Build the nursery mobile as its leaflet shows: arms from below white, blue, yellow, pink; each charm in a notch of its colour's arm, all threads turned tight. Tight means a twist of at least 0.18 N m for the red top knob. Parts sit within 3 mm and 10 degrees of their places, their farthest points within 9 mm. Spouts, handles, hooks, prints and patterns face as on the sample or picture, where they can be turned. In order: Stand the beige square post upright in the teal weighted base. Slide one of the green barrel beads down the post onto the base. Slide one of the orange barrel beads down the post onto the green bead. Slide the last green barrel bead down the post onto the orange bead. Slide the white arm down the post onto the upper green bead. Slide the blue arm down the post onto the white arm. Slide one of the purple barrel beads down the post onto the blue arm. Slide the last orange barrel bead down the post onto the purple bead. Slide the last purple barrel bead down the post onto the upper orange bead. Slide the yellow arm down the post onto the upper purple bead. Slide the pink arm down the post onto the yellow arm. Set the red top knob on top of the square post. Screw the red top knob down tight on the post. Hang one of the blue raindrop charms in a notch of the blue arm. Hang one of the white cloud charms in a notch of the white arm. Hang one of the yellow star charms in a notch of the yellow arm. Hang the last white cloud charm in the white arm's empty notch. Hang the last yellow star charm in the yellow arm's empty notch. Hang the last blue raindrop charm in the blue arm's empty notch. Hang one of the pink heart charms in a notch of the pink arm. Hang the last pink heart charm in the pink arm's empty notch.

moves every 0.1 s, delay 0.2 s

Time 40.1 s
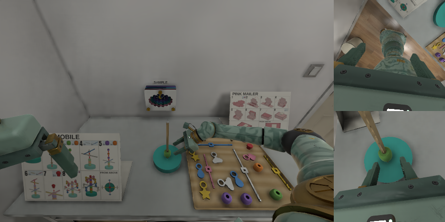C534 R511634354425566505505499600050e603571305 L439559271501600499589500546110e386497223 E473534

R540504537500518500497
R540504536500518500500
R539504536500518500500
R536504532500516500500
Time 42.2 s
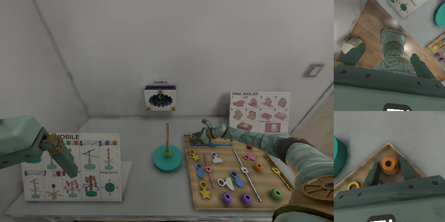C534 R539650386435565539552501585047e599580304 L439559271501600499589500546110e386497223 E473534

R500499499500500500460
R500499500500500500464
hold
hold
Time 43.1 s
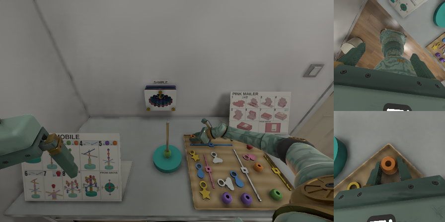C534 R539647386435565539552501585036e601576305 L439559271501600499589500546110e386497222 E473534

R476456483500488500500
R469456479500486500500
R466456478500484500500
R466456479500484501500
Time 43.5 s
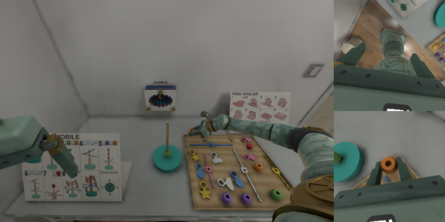C534 R533632382432565533543500590036e605568305 L439559271501600499589500546110e386497223 E473534

R465456481499483501500
R465456483499483500500
R465455484500483500500
R465455485500484500500
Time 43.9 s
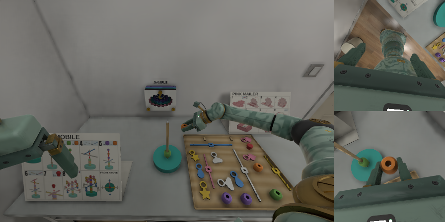C534 R518614373426565516522500598036e604563308 L439559271501600499589500546110e386497223 E473534

R465455486500484500500
R465457485500484500500
R463463480500486501500
R463469474500489501500
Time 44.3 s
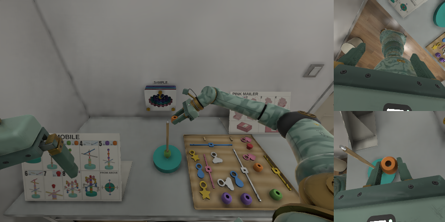C534 R504595367424566498498500600036e596561315 L439559271501600499589500546110e386497223 E473534

R474472467500490500500
R488473465500491500500
R500479471499492501500
R505485479499494501500
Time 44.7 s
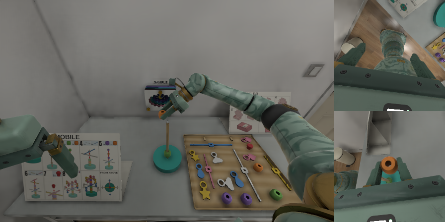C534 R490581356426566485480500598036e588558321 L439559271501600499589500546110e387497223 E473534

R504493489
hold
R500499499
hold
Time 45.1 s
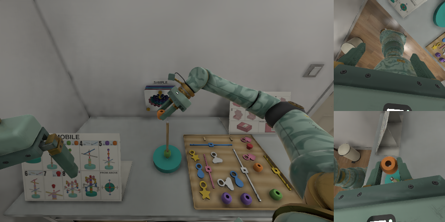C534 R490574347427565478471500596036e590556320 L439559271501600499589500546110e386497223 E473534

R502500500
R509501501
R515502502500500499500
R515505502
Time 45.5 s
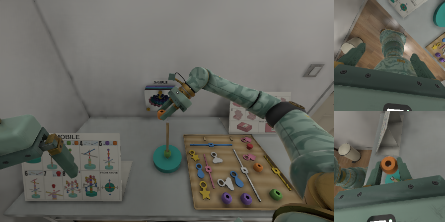C534 R491574347427565478471500596036e590556320 L439559271501600499589500546110e386497223 E473534

R511508502
R506510500
R502510500
R500510500
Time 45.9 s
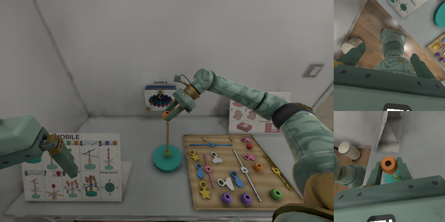C534 R496577348428566478471500596036e594556318 L439559271501600499589500546110e386497223 E473534

R500509500
R500509499
R500508499
R500505499e502498499
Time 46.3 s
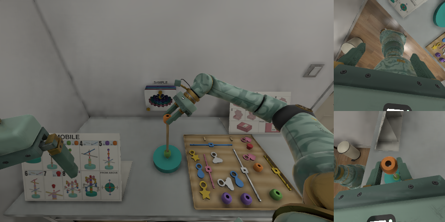C534 R496582348428566478471500596036e594558317 L439559271501600499589500546110e386497223 E473534

hold
hold
hold
R500509500
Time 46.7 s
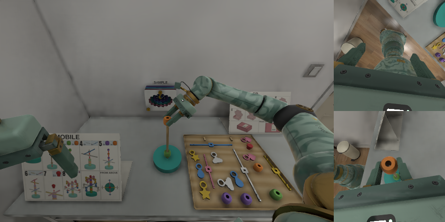C534 R496583348428566478471500596036e595557317 L439559271501600499589500546110e386497223 E473534

R500519500501500500500
R500529499
R500534499
R500540500
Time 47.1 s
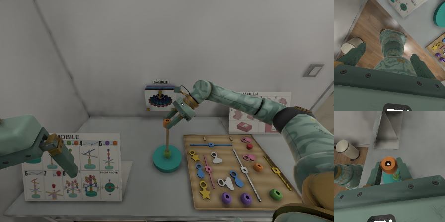C534 R496588348428566479471500596036e595558317 L439559271501600499589500546110e386497223 E473534

R500542500
R500543499
R500543499
R500543500
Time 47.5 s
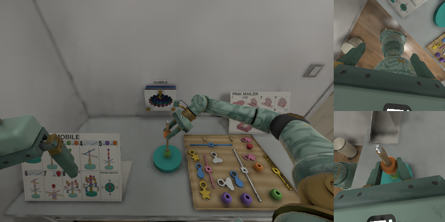C534 R496608348428566479471500596036e594566315 L439559271501600499589500546110e386497223 E473534

R501541500
R501536500
R500529500
R500521499
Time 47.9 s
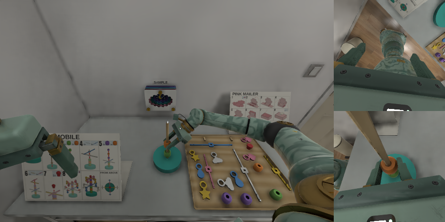C534 R496625348428566479472500596036e591573314 L439559271501600499589500546110e386497223 E473534

R500514499500500500514
R500507500
hold
hold
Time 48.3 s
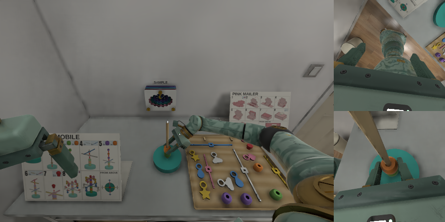C534 R496632348428566479472500596050e589576314 L439559271501600499589500546110e386497223 E473534

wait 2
R509494502
R520489505500500499500
R532488504500501496500
R539490500499503493500
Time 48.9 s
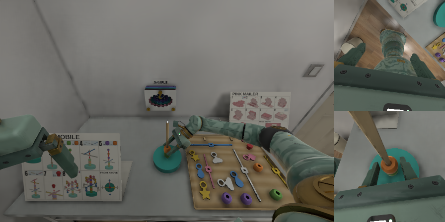C534 R498631349428566479472500596050e592574313 L439559271501600499589500546110e387497223 E473534

R541496493499505489500
R540502487498506485497
R540506483497506483500
R540506483497507482500
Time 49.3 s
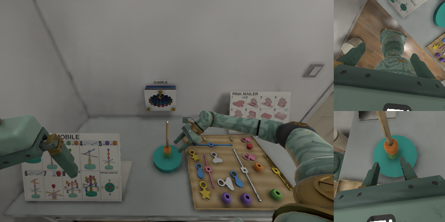C534 R514628348435574482477504597050e602566309 L439559271501600499589500546110e386497223 E473534

R541506483498507482500
R541505483498507482500
R540505482498506483500
R540504482498506483500
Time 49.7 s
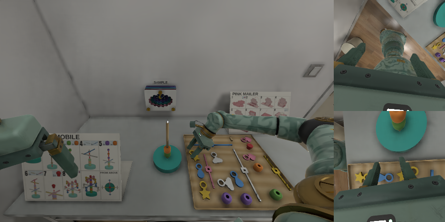C534 R531631341455588485490512599047e610558303 L439559271501600499589500546110e386497223 E473534

R541505482498507482500
R541504483497507482500
R541504482497507482500
R541504482498507482500
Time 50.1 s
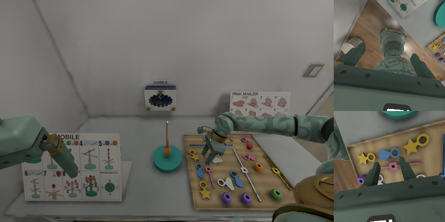C534 R549633333477596486503516599047e615552298 L439559271501600499589500546110e386497223 E473534

R541504482498507483500
R541503482497506483500
R540503482497506482500
R540503482498507482500
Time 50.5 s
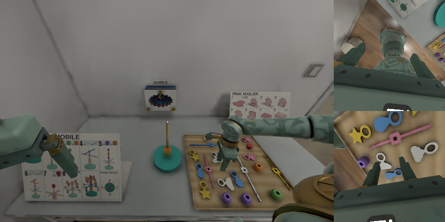C534 R566635326499599483518516597047e618548294 L439559271501600499589500546110e386497223 E473534

R541502482498507482500
R541502481498507483500
R541502481498507482500
R540502481498507482500
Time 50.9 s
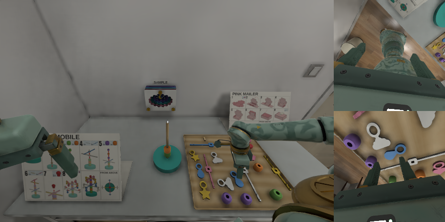C534 R583637318523595479531513594047e620545291 L439559271501600499589500546110e386497223 E473534

R540501482498507482500
R539501482498507483500
R536501483498506484500
R531500485498505486500
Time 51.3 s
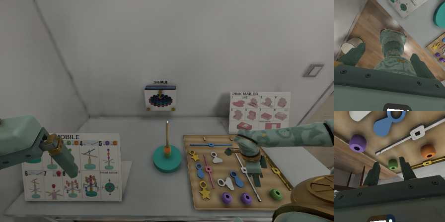C534 R601638310543586473544506590047e621544289 L439559271501600499589500546110e386497223 E473534

R523500489498504490500
R516500492499503493500
R508500496
hold
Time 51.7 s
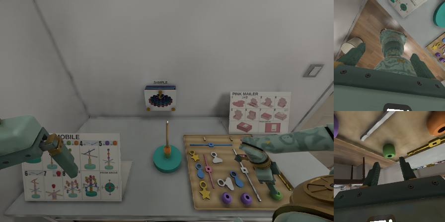C534 R612638305555577467551501586047e621544289 L439559271501600499589500546110e386497223 E473534

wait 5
R500500500
hold
hold
R504509497
R508518495500500499500
R510523494
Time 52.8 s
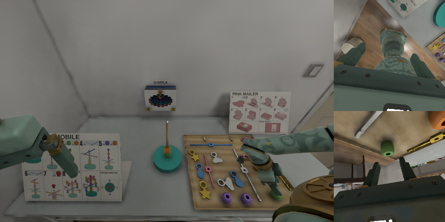C534 R614638304557575466552499586047e621544289 L439559271501600499589500546110e386497223 E473534

R509524495
R506520495
R503514498
R501507499
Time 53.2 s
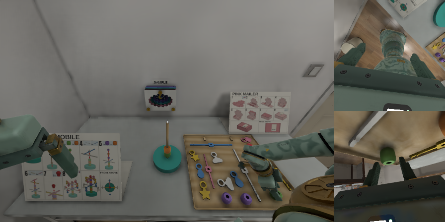C534 R618649301557574466552499586047e619550292 L439559271501600499589500546110e386497223 E473534

hold
hold
R500500500500500500460
R500500500500500500460
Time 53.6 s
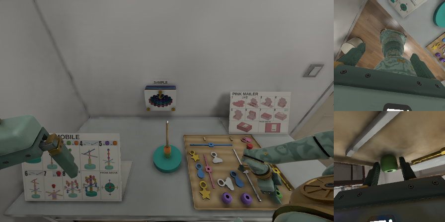C534 R618651301557575466552499586047e619551292 L439559271501600499589500546110e386497223 E473534

R500500500500500500460
R500500499500500500490
R500500499500500500490
R500500499500500500490
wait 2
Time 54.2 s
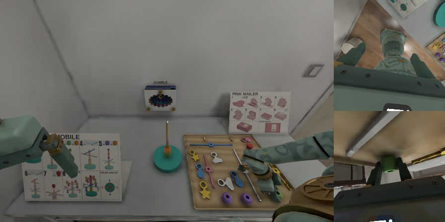C534 R618652301557575466552499586036e619551292 L439559271501600499589500546110e386497223 E473534

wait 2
R500488500
R498476500500501500500
R488467504500505500500
R476465508499509500500
R464467513499513500500
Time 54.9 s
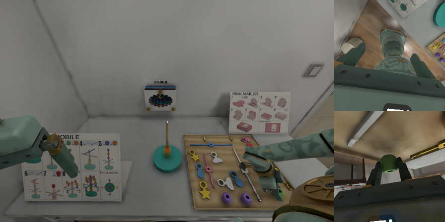C534 R616643302556575465554499584036e620546290 L439559271501600499589500546110e386497223 E473534

R456471515500516500500
R452474516500518500500
R451474517499518500500
R451474517499518500500
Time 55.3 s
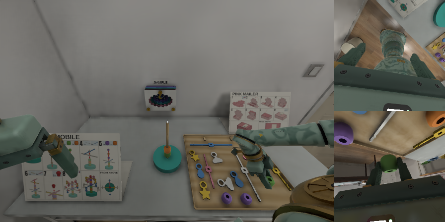C534 R599630308547575454571499571036e619548293 L439559271501600499589500546110e386497223 E473534

R450474517499518500500e483514522
R450474517500518499500
R450473518500518499500
R451474517499518500500e478506523
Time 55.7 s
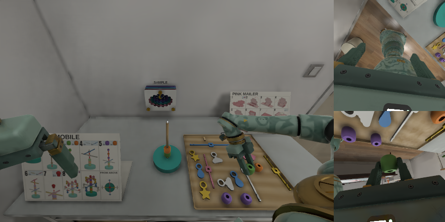C534 R578619315534575443586500550036e612554302 L439559271501600499589500546110e386497223 E473534

R451474518500518501500e476501524
R451474518500518500500e476497523
R451474517500518500500e475496522
R451474518500517500500
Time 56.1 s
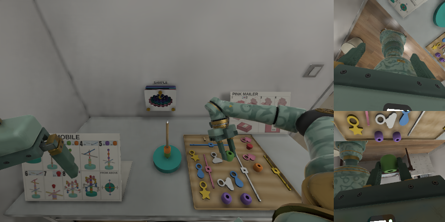C534 R557608323518574435596500526036e602555311 L439559271501600499589500546110e386497223 E473534

R451474518500517500500e473500519
R451474518500518500500e474499517
R451474519500518500500e472502516
R451474519500518501500e471504515
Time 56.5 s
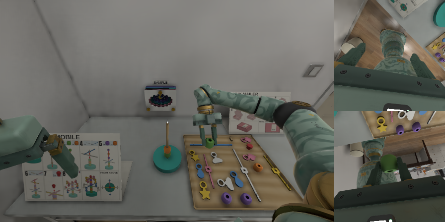C534 R537596331501574433600499501036e591554320 L439559271501600499589500546110e386497223 E473534

R451474519500518501500e470504513
R451474519501518500500
R452475519501517500500
R455477518500516500500
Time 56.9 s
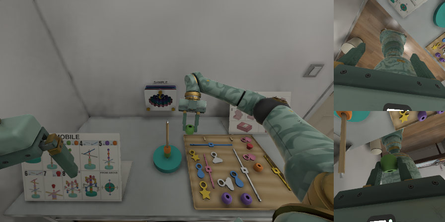C534 R516585339484574434597499475036e578555326 L439559271501600500589500546110e386497223 E473534

R461479516500515500500
R470485512501511501500
R480490509501508501500
R490495505
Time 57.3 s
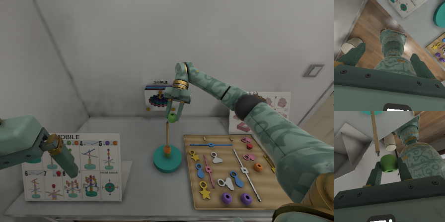C534 R501577345472573438590499457036e568554329 L439559271501600499589500546110e387497223 E473534

hold
hold
R501500499
R501500499
R501505500
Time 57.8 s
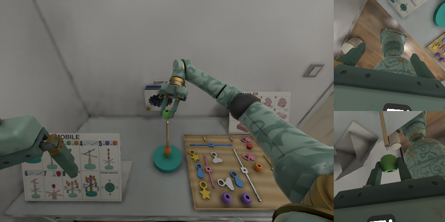C534 R497575347469574440588499453036e563554330 L439559271501600499589500546110e386497223 E473534

R501510500
R501511499
R501510499
R501509500
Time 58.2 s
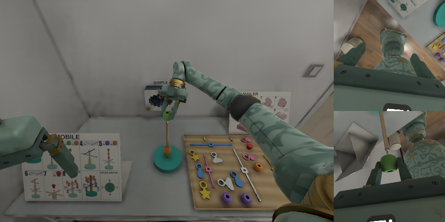C534 R497578347469574440588499453036e564555330 L439559271501600499589500546110e386497223 E473534

R500508500
R500509499
R500508499
R500505500
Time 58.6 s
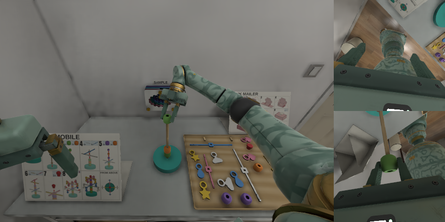C534 R497582347469574440588499453036e564557329 L439559271501600499589500546110e386497223 E473534

R500501500
hold
hold
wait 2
R501499499
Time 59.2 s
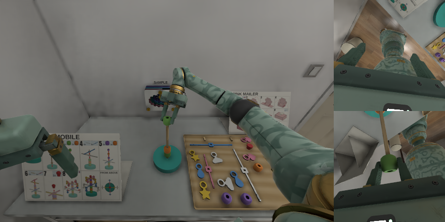C534 R497584347469574440588499453036e564559329 L439559271501600499589500546110e386497223 E473534

hold
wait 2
R501509498
R501519498
R501529498501500500500
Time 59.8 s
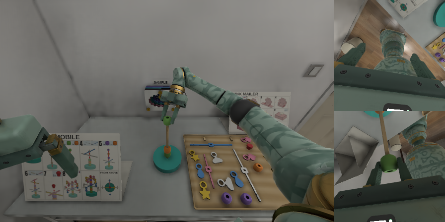C534 R497584347469574440588500453036e565559329 L439559271501600499589500546110e386497223 E473534

R500535499e499522495
R500541499e498523494
R500543500
R500543500
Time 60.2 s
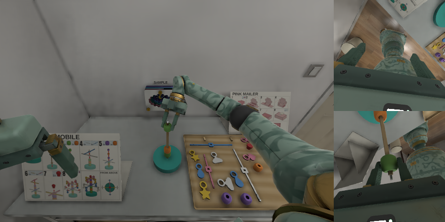C534 R497595346469574440588500453036e565565327 L439559271501600499589500546110e386497223 E473534

R500542499
R500537499
R500531500
R500522500
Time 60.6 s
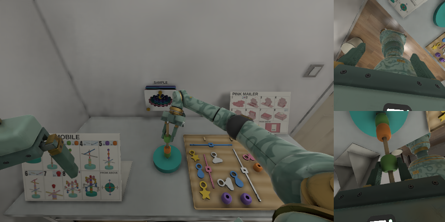C534 R497615346469574440588500453036e563575324 L439559271501600499589500546110e386497223 E473534

R501514500500500500514
R500506500
R500502500
hold
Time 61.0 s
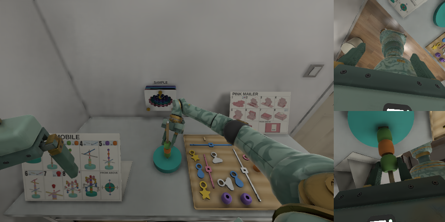C534 R497624346468574440588500453036e561577324 L439559271501600499589500546110e386497223 E473534

hold
R500499499
hold
hold
hold
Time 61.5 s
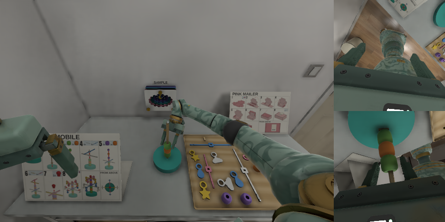C534 R497624346469574440588500453050e561577324 L439559271501600499589500546110e386497223 E473534

R505494508
R510490517500501500500
R516488522500504498500
R521489520499507495500
R524495512498511493500
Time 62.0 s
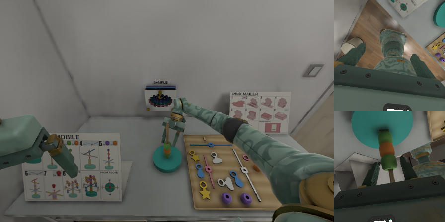C534 R500622351468574441588499452050e561573325 L439559271501600499589500546110e386497223 E473534

R524501503498514491467
R523505498498516489500
R523504497497516489500
R523504497497516490500
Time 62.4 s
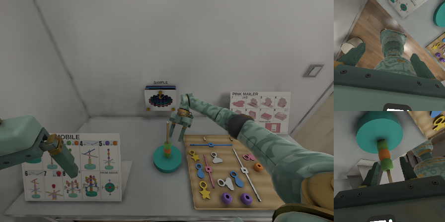C534 R509620355466576444577489438021e568573324 L439559271501600499589500546110e386497223 E473534

R522504498497515490500
R523505497497515490500e519506491
R523505497497516489500
R523504497497516489500
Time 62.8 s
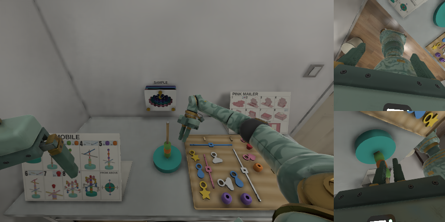C534 R519622355466579449558475423017e578574320 L439559271501600499589500546110e386497223 E473534

R523504498497515490500
R523504498498515490500
R523504498498516490500
R523504497497516490500
